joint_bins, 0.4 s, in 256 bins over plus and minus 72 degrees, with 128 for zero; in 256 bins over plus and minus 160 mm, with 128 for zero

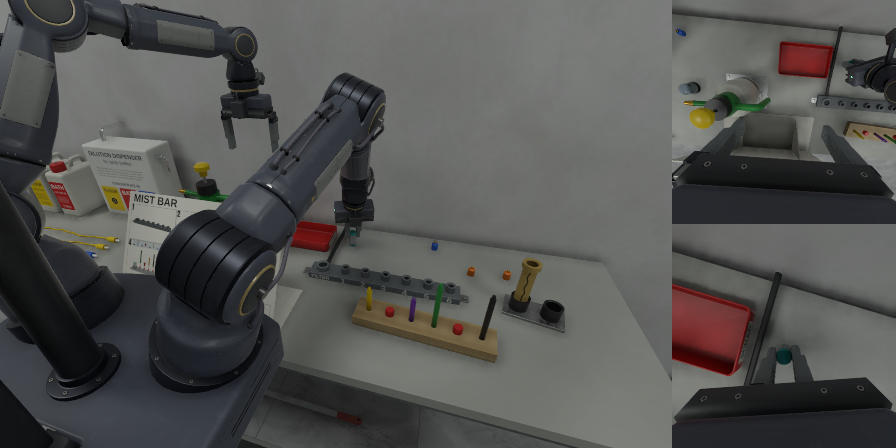R joints 8 64 0 72 -24 29 -12, 637 -219 49, 26 10 -96, 37 -93 0, 21. L joints -31 43 -2 69 -16 79 34, 514 6 349, 0 0 -100, 0 -100 0, 110. Torso joints 568. Base. Camera -203 -443 613, 81 27 -52, 30 -95 -3

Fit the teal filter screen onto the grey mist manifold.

122 112 127 140 129 133 131 40 128 128 128 128 128 128 128 255 128 128 128 128
